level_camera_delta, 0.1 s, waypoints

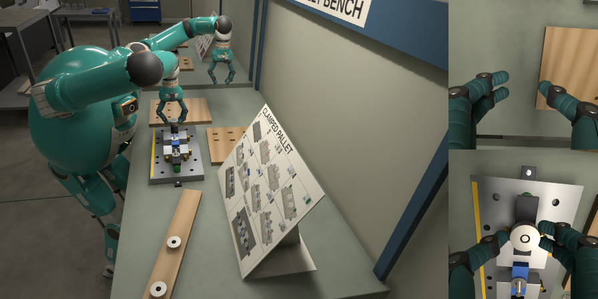R -185 568 1032, 0 100 1, 95 -1 31, 36, tips 0 -27 145, 12 26 146, -12 26 147. L 2 487 1264, -1 100 0, -98 -1 -18, 36, tips 0 28 146, 12 -26 146, -12 -26 147. Base. Camera 663, 2 56 83, 100 -3 0

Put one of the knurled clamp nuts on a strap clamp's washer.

R500500499500445500501t500501500i500500500m500500500 L500500500500499499501t500500500i500499501m500499500 B500500500
